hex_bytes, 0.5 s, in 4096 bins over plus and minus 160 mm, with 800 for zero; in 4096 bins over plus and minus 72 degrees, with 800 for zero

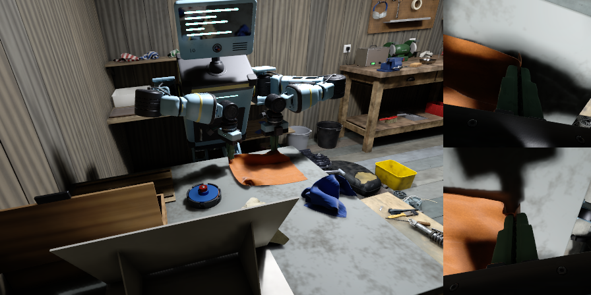R 5 512 1021, 0 100 0, -54 0 84, 2. L 204 512 1077, 0 100 1, 95 0 30, 2. Base. Camera 558, -3 42 91, 100 7 0

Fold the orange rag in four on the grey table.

7F08B191F804807812FE88E87FE90F800800800FA8800800800
